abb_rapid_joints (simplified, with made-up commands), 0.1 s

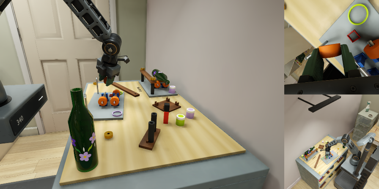R joints -17 33 109 38 48 -55, 441 209 103, -18 42 -89, 65 -62 -43, 35. Torso joints 411. Base. Camera 444 -528 317, 21 90 -37, 97 -22 1
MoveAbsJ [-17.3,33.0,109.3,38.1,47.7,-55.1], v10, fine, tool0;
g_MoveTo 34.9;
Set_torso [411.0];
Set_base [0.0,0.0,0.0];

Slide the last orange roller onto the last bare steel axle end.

MoveAbsJ [-16.6,32.5,112.4,41.5,42.8,-68.5], v150, fine, tool0;
g_MoveTo 30.0;
Set_base [-0.1,0.0,0.0];
